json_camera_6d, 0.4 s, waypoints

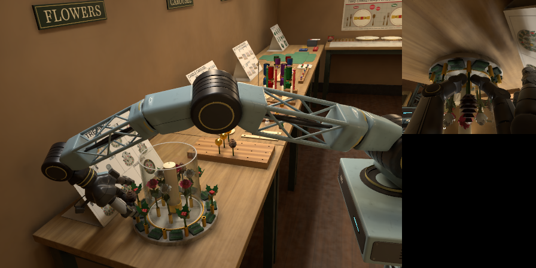R -218 239 1008, 60 59 54, -39 -38 84, 5, tips 0 -16 176, 30 116 164, 0 13 179, -30 117 164. Camera 692, -7 -91 -41
{"arm": {"position": [-0.218, 0.239, 1.008], "rotation": [-0.701, 0.713, -0.004, -0.390, -0.380, 0.839], "gripper": 0.005, "thumb": [0.000, -0.016, 0.176], "index": [0.030, 0.116, 0.164], "middle": [0.000, 0.013, 0.179], "ring": [-0.030, 0.117, 0.164]}}

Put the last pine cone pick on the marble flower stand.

{"arm": {"position": [-0.252, 0.193, 0.977], "rotation": [-0.733, 0.678, -0.049, -0.388, -0.357, 0.850], "gripper": 0.022, "thumb": [0.000, -0.024, 0.176], "index": [0.030, 0.124, 0.158], "middle": [0.000, 0.021, 0.179], "ring": [-0.030, 0.124, 0.158]}}
